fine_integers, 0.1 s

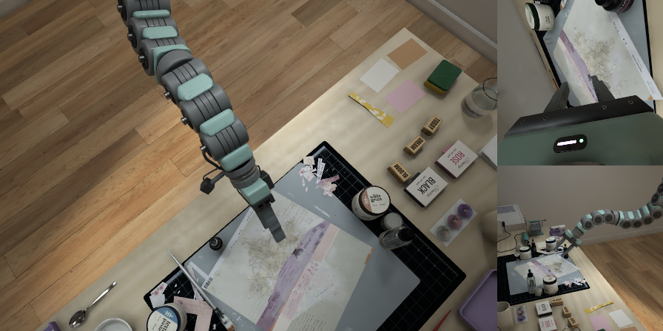R 809 -169 113, 72 -10 -68, -68 9 -73, 53. Base. Camera 866 -268 861, -26 20 -94, 66 75 -3
80902,-16937,11287,-16294,18761,-8167,5316,0,0,0

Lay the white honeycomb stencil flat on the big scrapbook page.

79251,-16623,14725,-15913,18204,-8622,9316,-4,21,0
